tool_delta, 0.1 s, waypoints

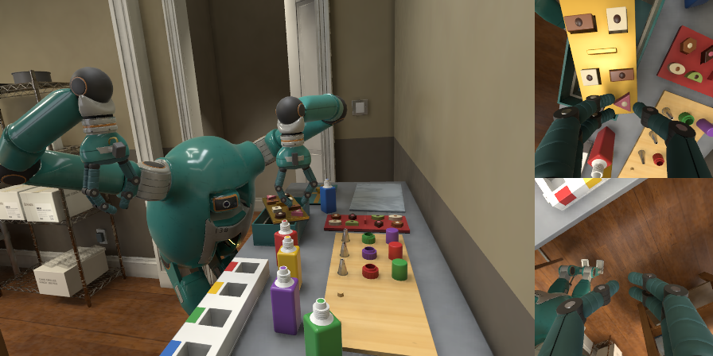R -328 181 631, 0 100 0, -65 0 -76, 12, tips 0 -15 145, 12 14 146, -12 14 147. L 56 265 825, 0 100 -1, 100 0 3, 24, tips 0 21 146, 12 -20 146, -12 -20 147. Base. Camera 378, -2 23 97, 100 9 0

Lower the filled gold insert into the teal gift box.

R500500500500500500499t500500500i500500500m500500500 L528488492501502563499t500499500i500500500m500499500 B500500500
